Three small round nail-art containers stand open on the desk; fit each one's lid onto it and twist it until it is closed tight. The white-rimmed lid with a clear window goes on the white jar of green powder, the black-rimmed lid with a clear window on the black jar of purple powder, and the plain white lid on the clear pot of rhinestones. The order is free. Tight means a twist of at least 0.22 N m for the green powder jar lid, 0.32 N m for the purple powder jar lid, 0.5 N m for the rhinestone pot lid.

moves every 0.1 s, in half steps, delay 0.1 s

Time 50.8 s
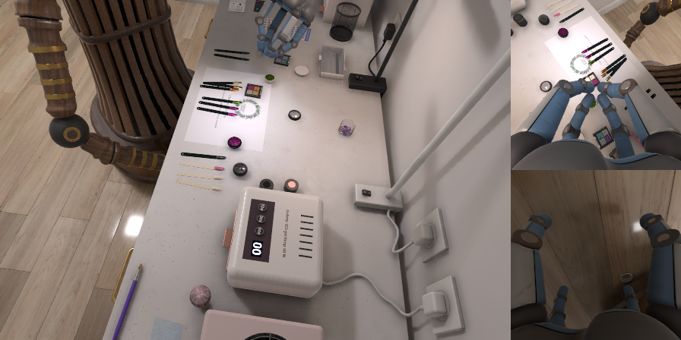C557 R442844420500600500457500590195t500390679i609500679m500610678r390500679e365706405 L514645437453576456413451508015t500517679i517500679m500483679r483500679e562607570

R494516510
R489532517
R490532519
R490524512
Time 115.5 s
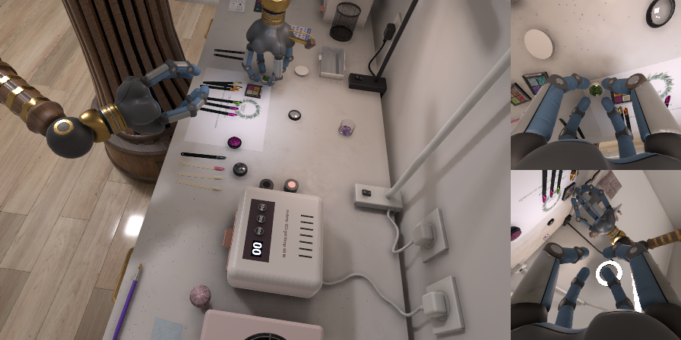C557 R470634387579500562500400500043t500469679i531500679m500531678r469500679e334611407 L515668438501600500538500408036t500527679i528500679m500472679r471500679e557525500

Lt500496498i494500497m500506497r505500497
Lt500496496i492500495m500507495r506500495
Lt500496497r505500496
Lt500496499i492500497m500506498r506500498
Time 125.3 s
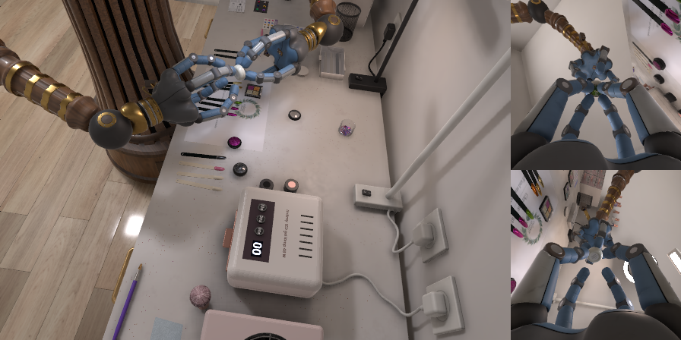C557 R488635395579501562532414460043t500469679i531500679m500531678r468500679e343608400 L500635404421501438493599510016t500518677i519501678m499482677r480500678e529603544

R511500512
R508500509
hold
hold
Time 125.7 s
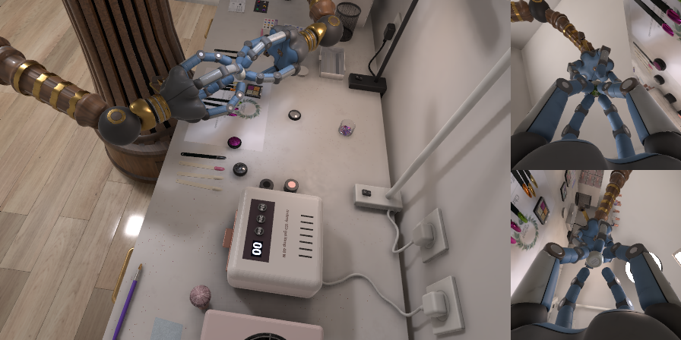C557 R491635397579500562533415458043t500469679i531500679m500531678r468500679e346609400 L499635404421500438493599510016t500518677i519501678m499482677r480500678e529604544

hold
R498500500t500506500i495500500m500495500r505500500
R500500500t500512500i489500500m500490500r511500500
R500500500t500512500i488500500m500489500r512500500
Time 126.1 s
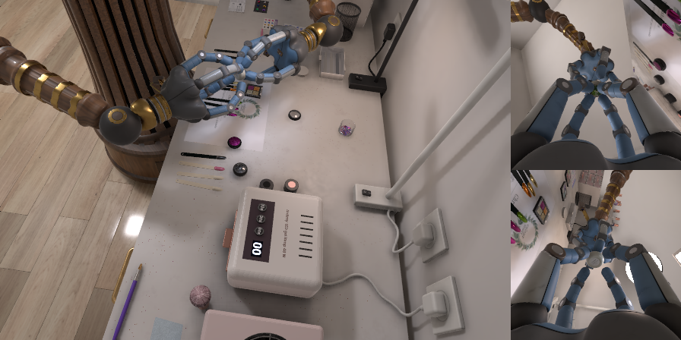C557 R491635397579500562533415458038t500472679i529500679m500529679r470500679e346609400 L499635404421500438493599510016t500518677i519501678m499482677r480500678e529604544

Rt500506500i494500500m500495500r505500500
Rt500499499i495500500m500495500r505500500
Rt500505497i496500497m500497498r504500497
Rt500508496i492500496m500493496r508500496
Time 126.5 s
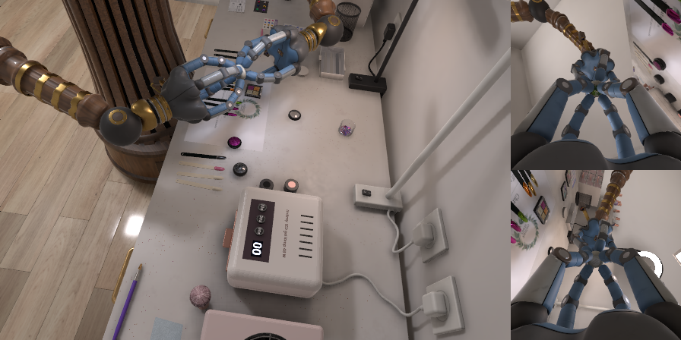C557 R491636397579500562533415458024t500478679i521500680m500521679r478500679e346609400 L500635404422500438493599510016t500517677i519500678m499482677r480500678e529604544

hold
Rt500504498r506500497 L496498501
R503498505m500496498 L491498498
R508498510 L489498494
R514498515 L481498490
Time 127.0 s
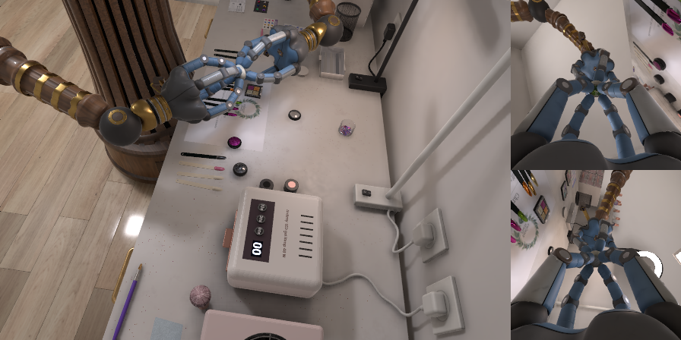C557 R491635397579500562532415458017t500482678i520500679m500519677r480500678e346609400 L500635404422500438493599510016t500518677i519500678m499482677r480500678e529604544

R518498519 L477498487
R520498524 L470498486
R522500528 L466500485
R523498530
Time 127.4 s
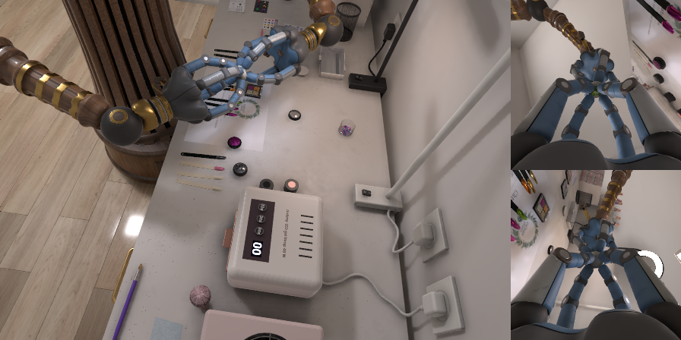C557 R492636397579500561532415458018t500482677i520500678m500521678r479500678e347609401 L500635403422501437493599510017t500517677i519500677m499481677r479501678e528604544

hold
R521498530 L464498485
L464498485
Lt500495497i489500495m501510495r511499494
L462498484t500491495i484500492m501515492r517499491
L459498482t500490495i483500492m501516491r518499491
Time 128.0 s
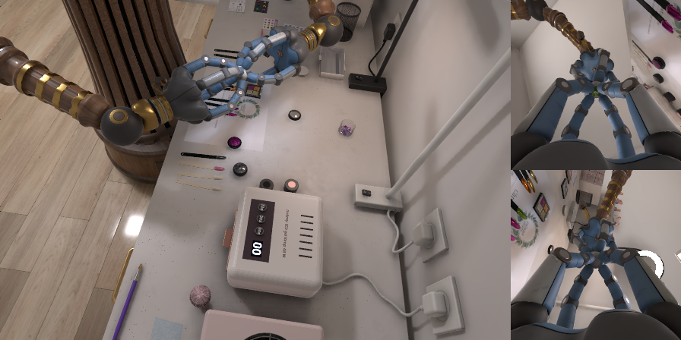C557 R492636397579500561532415458019t500482677i520500678m500521678r479500678e347609401 L500635403422501437493599510017t500517677i519500677m499481677r479500677e528604544

hold
Lr518500491
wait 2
R526498535
R528498537
hold
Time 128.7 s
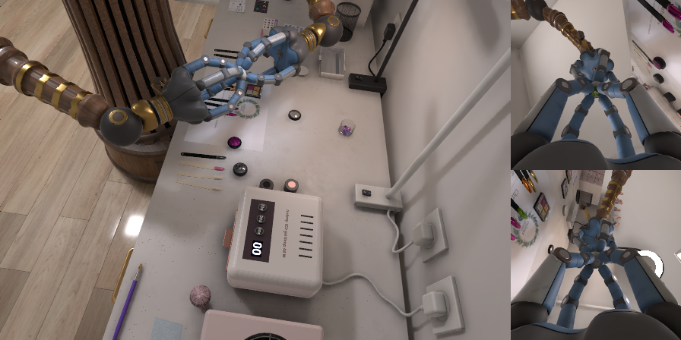C557 R492636396579500561532415459019t500482677i520500678m500521678r479500678e347609401 L500635402422501437493599510017t500517677i518500677m499481677r479500677e528604543

hold
hold
R524498536502498502500
Re518498496 L460498484496502499500
R526498535510498506500 L460498484490502494500
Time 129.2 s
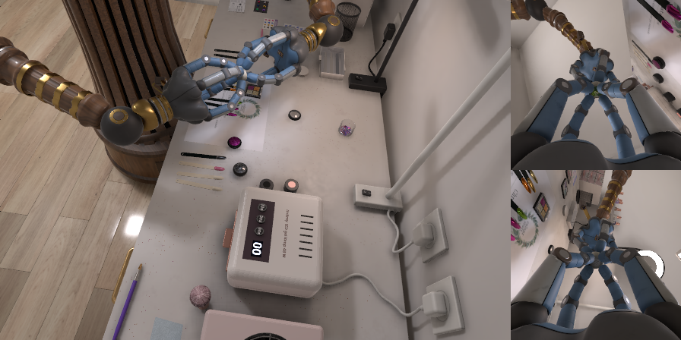C557 R492636396579501561533415458019t500483677i520500678m500521678r479501678e347609401 L500635402422501437493599510017t500517677i518500677m499481677r479500677e528604543

R526498535517498513500 L459498482485504489500e491508477
R524498536524498517500 L459498482478504482500e489510478
R524498536529498520500 L459500482471502480500e483514479
R524498536529498522500 L458500485469502478500
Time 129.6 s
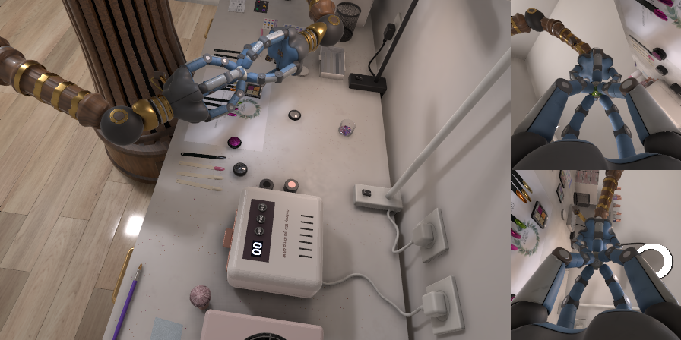C557 R493636396580501561540425447019t500483677i521498678m503521678r479503678e346608399 L500635402422501437503600497017t500518677i518500677m498481677r478502678e527605543

R524498538529498520500 L460498484471504478500
R524496536519496512500 L460498484483504485500
R524498536
hold
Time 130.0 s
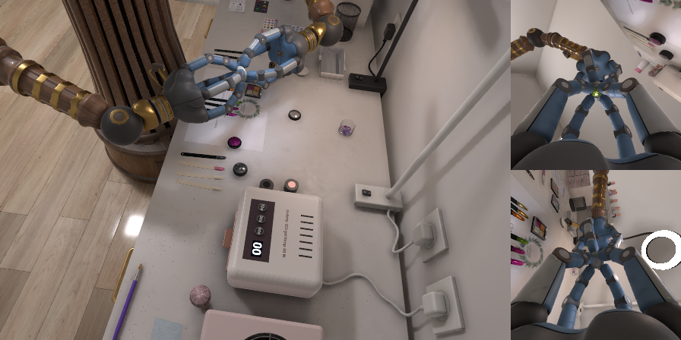C557 R493636396579501561548439437019t500483677i521497678m504521678r479504677e346606397 L500635403422501437516597482017t500518677i518500677m498481677r478503678e525607543

R524498536502498502500
hold
hold
R527496539 L457498481498502498500
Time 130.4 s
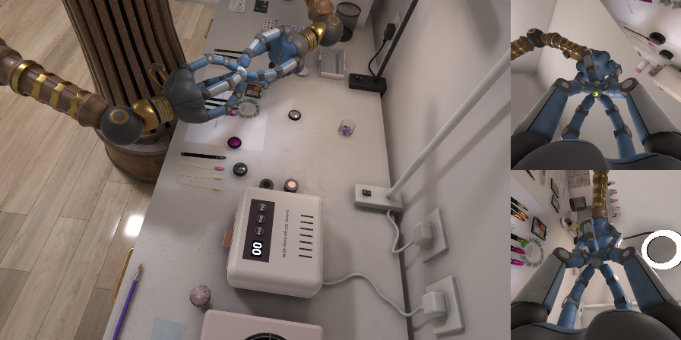C557 R493636396580501561548439437019t500483677i521497678m504522678r479504677e346606397 L500635403422501437516597482017t500518677i518500677m498481677r478503678e525607543

R529498541505498503500 L455498479496502499500
R530498543509496504500e525500495 L455500479493504495500
R530498543510496506500e527498492 L455500479490504494500
R530496543510496506500e526500496 L455500479490504494500
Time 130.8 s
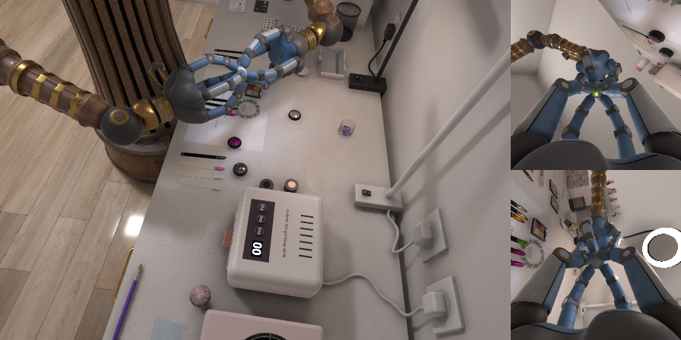C557 R493636396580501560549442435020t500483676i521496679m504522678r480503677e346606396 L500635402422501437518596480017t500518678i518499677m497481677r478503678e524608543

R528496543510496506500e524500499 L453500480490504494500
R528498543507496505500
hold
hold
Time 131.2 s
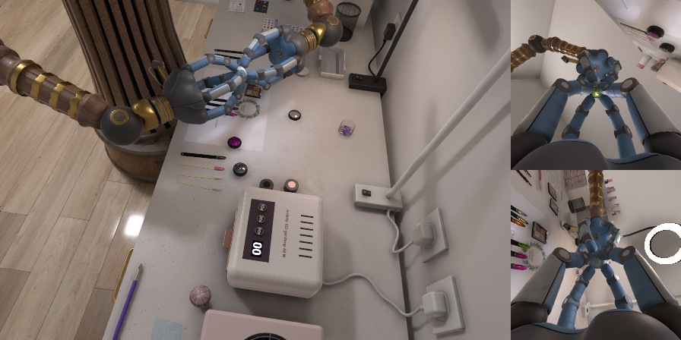C557 R493636396580501560551446433020t500483676i522495679m506522678r480504677e346605396 L500635402422500437520595476017t500518678i518499677m497481677r478503678e523608543

hold
L465498487t500491495i485501493m503515493r518497491
L474498495
L482498502t500492495i487501493m503513493r516497492e502498491
L486498503t500492496i487501494m503513494e505498493
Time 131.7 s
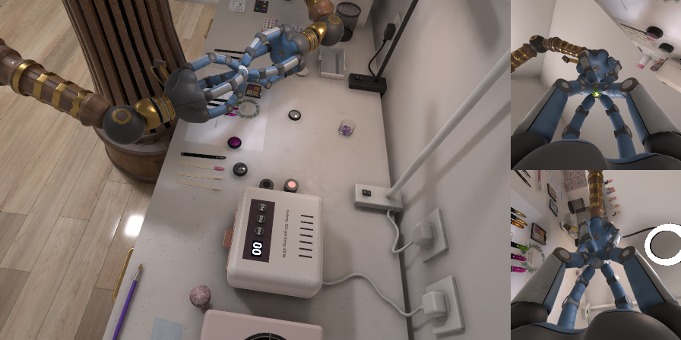C557 R494636398579501561551446433020t500483677i521495679m506522678r480504677e346605396 L501635404422500437520595476017t500518677i518499677m497481677r478503678e523608544

L485498497i488501494m503512494r515497493
hold
L477498491
hold
Lt500493496
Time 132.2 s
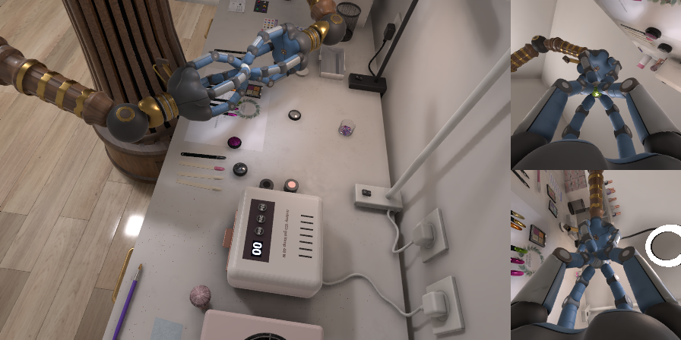C557 R495636399579501561552447433020t500483677i521495679m505522678r480504677e347605396 L502635405422500438520595475017t500518678i518499677m497481677r478503678e524608545

R506498517
R500498510 Lm503511494
R497498507
R495498507
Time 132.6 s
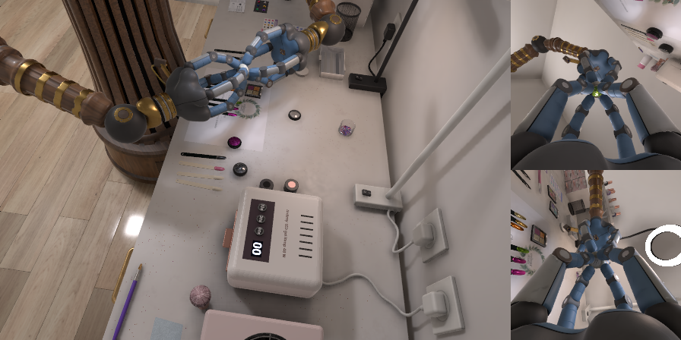C557 R494636398579501561552447433019t500483677i521496679m504521678r480504678e346605396 L501635405422500438520595475017t500518677i518499677m498481677r478502678e524608545

R495498505m497494497 L487498495498500498500
R497498503i493503496r506498497
R499498504m499494497 Li488500494
Rm497494497r506497497
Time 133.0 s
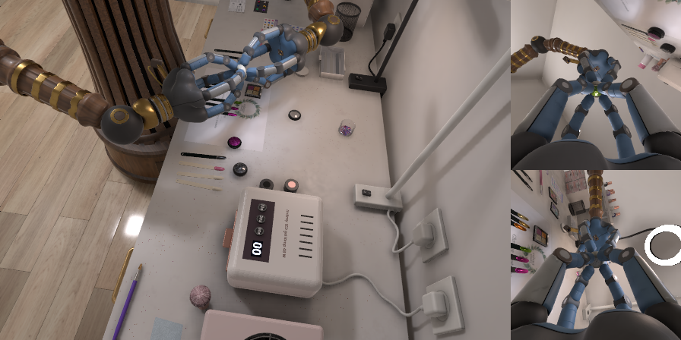C557 R492636398579501561552447433018t500483677i520497678m503521678r480503678e345605396 L500635404422500438520595475017t500518677i518500677m499482677r479500678e524608544

Ri494503497
hold
hold
R499498506m500495498
R499498504
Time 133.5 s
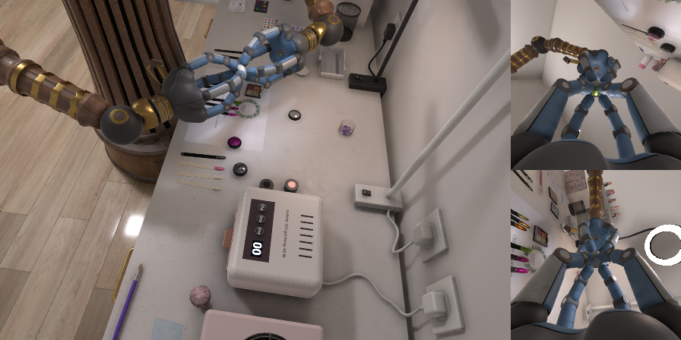C557 R492636397579501562552447433018t500483677i520499678m500520677r480500678e345605396 L500635404422500438521594475016t500518677i518500678m500482677r479500678e524608544

R497498503t500502500i495500498m500496498r505500498
R497498503t500501500r504500498
R496498501i496500498m500497499
R496498501i497500499m500498500r503500499e505494495
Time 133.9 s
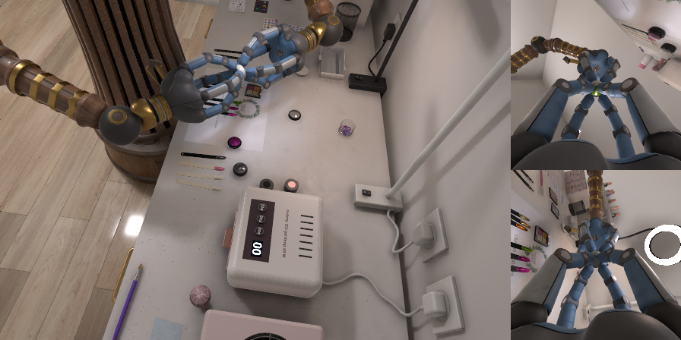C557 R491636397579501562553447433017t500483678i519500678m500520677r479500678e345605396 L499635404422500438521594474013t500515676i518500678m500483676r480500678e524608544

R496498499t500499500i499500499m500499500r502500499e503494495 Lm500505498r512500494
R493500497m501500500r501500500e501498496
R491500498t500499501i501501500m500501500e502500498
Rt500497501i503500501m500502501r499500501e502498498
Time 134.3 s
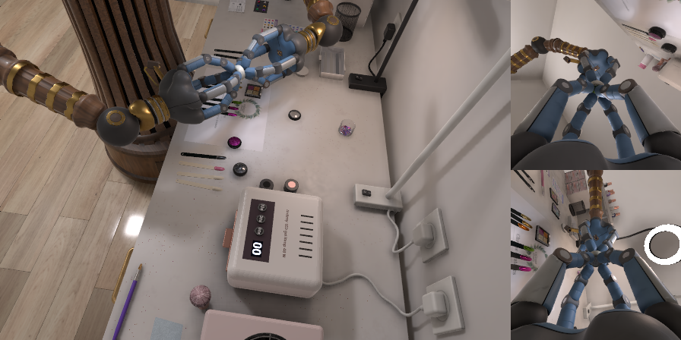C557 R490636396579501562553447433017t500482677i518500677m500519678r481500678e344604395 L499635404422500438521594474000t500511674i518500678m500491672r480500678e523608544

R498498500t500497501i503500502
Rr499500501
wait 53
Rt500497500i503500500m500503500r497500500
Rt500491500i508500500m500509500r491500500
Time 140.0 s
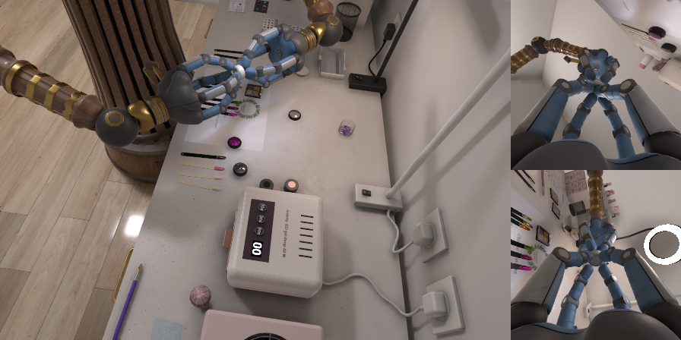C557 R490636396579500562553447433022t500479679i521500679m500521678r479500679e344604395 L499635404422500438521594474000t500511674i518500678m500491672r480500678e524608544

Rt500489500i511500500m500511500r489500500
Rr491500500
Rt500496500
hold
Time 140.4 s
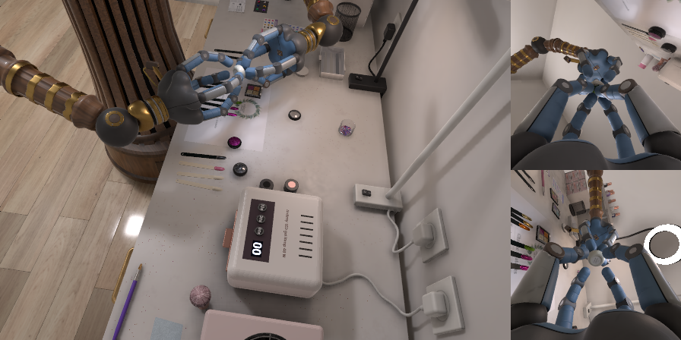C557 R490636396579500562553447433043t500468679i531500679m500531678r469500679e344604395 L499635404422500438521594474000t500511674i518500678m500491672r480500678e524608544

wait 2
R498498502498500498500
R498498502492500493500
R498498502485500489500
R498498500478500484500
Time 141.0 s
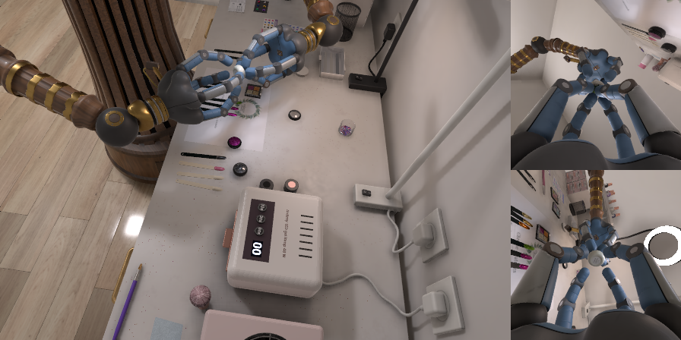C557 R490636396579500562552445435045t500468679i532500679m500532678r468500679e344605396 L499635404422500438521594474000t500511674i518500678m500491672r480500678e524608544

R498498500473500479500
R498498502473500477500e510510508
R500498502473500477500
R500498500473500477500
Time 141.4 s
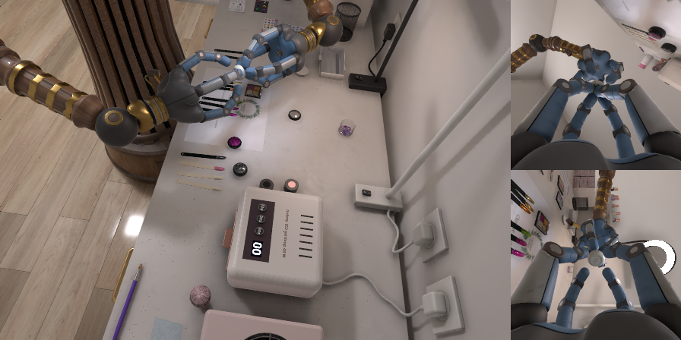C557 R490636396579500562542427447045t500468679i532500679m500532678r468500679e344607398 L499635404422500438521594474000t500511674i518500678m500491672r480500678e524608544

R500500502473500479500
R501498504478500484500e511504502
R503498505485500489500
R506498509492500493500
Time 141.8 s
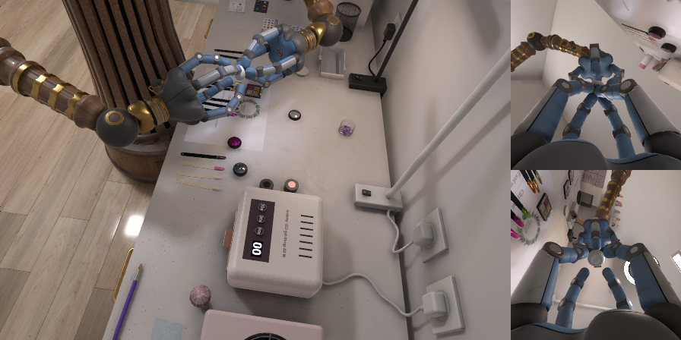C557 R490636396579500562530412463045t500468679i532500679m500532678r468500679e345609401 L499635404422500438521594474000t500511674i518500678m500491672r480500678e524608544

R510498510
R510498510
R508498510
R506498507
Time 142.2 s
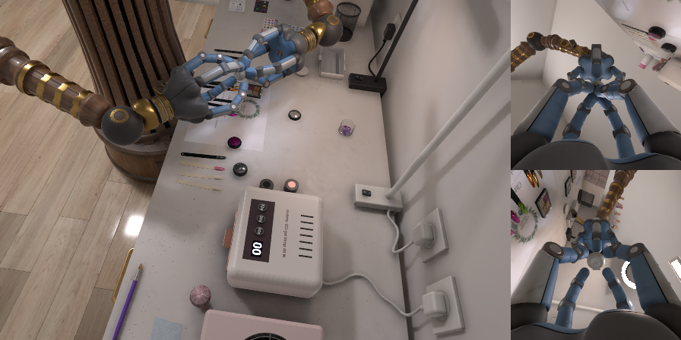C557 R492636398579500562527410466045t500468679i532500679m500532678r468500679e347610401 L499635404422500438521594474000t500511674i518500678m500491672r480500678e524608544

R503498505
hold
hold
hold
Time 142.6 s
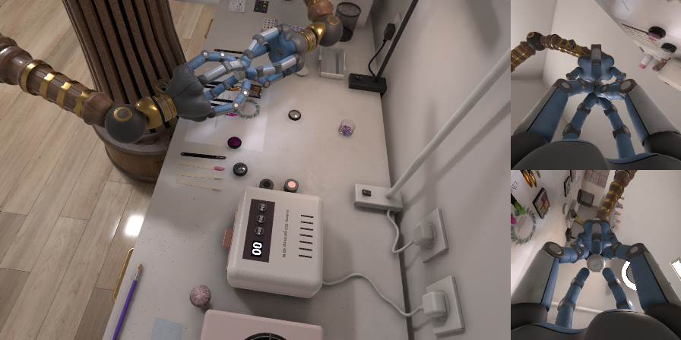C557 R494636399579500562527410466045t500468679i532500679m500532678r468500679e348610402 L499635404422500438521594474000t500511674i518500678m500491672r480500678e524608544

Rt500501500i498500500r501500500
Rt500505500i494500500m500496500r505500500
hold
Rt500505500i494500500m500496500r505500500
Rt500505500i495500500m500496500r505500500
Rt500499500i499500499m500496500r501500500
Rt500501500i497500499m500499500r502500499
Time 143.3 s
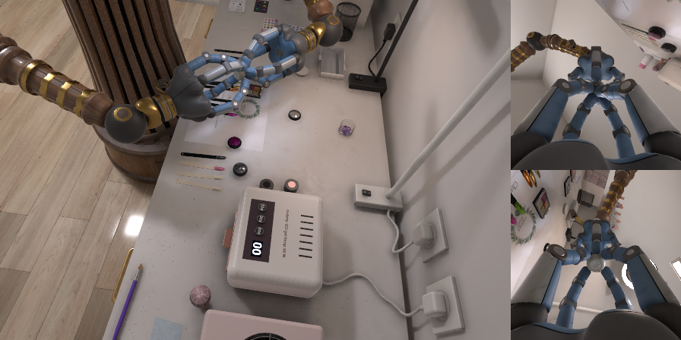C557 R494636399579500562527410466035t500473679i527500680m500528679r472500680e348610402 L499635404422500438521594474000t500511674i518500678m500491672r480500678e524608544

Rt500504498i493500497m500496498r506500497
Rt500507497i490500496m500494497r509500496
hold
Rm500494497
hold
